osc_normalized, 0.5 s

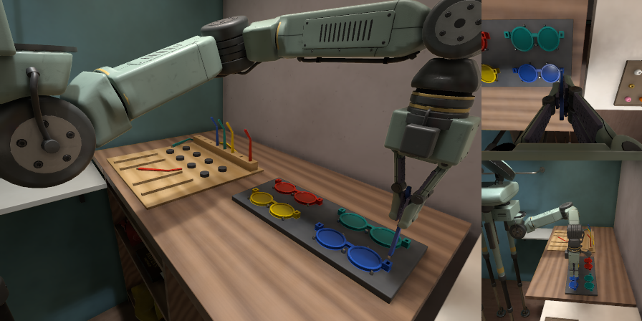R 609 -339 931, 0 1 -100, -6 -100 -1, 4. Base. Camera 207 -403 1135, 64 67 -37, 73 -68 3

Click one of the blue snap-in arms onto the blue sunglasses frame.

[0.000, 0.004, -0.105, -0.014, 0.014, -0.001, 1.00, 0.000, 0.000, 0.000]
